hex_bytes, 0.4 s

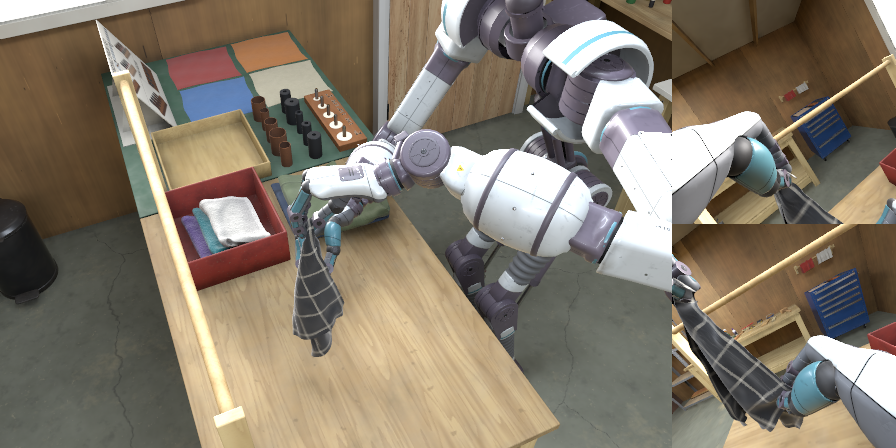R -74 978 824, 3 49 -87, -100 -4 -6, 0, tips 19 52 153, 30 64 154, 5 63 155. L -87 755 763, -50 87 -4, 85 50 14, 0, tips 18 -48 154, 26 -64 155, 5 -60 154. Base. Camera 1221, -3 71 71, 100 4 0

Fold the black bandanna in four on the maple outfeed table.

76C93767481663D71FFFF8008008008008008008008008007988088DA7CC86277DFFF800800800800800800800800800800800800
